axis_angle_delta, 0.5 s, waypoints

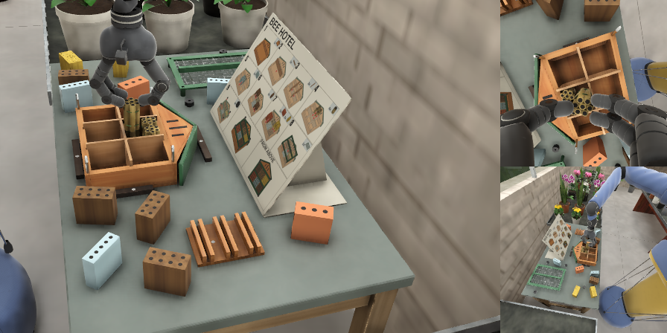R 554 -405 147, -1 1 -100, -87 50 2, 25, tips 0 -27 160, 15 20 161, -15 21 160. Base. Camera 282 -1409 754, 40 70 -60, 89 -45 7

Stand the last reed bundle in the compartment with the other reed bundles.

position: 0.0 0.0 -0.2; rotation: -0.89 -0.46 0.02 2.4; gripper: 1.0; thumb: 0.0 1.2 -0.6; index: 0.0 -1.3 -0.7; middle: 0.0 -1.0 -0.5
base: 0.0 0.1 0.0
